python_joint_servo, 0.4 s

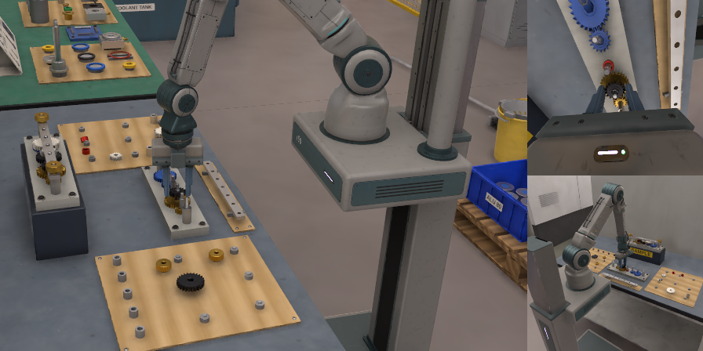R joints 10 41 12 122 -23 20 -61, 480 0 49, 0 0 -100, -99 15 0, 36. Torso joints 580. Base. Camera 768 1485 870, -28 -84 -46, -96 29 5
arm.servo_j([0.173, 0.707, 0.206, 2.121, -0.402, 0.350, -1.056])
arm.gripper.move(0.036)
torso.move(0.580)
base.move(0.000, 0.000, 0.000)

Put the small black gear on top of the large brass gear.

arm.servo_j([0.160, 0.731, 0.192, 2.117, -0.410, 0.328, -1.048])
arm.gripper.move(0.000)
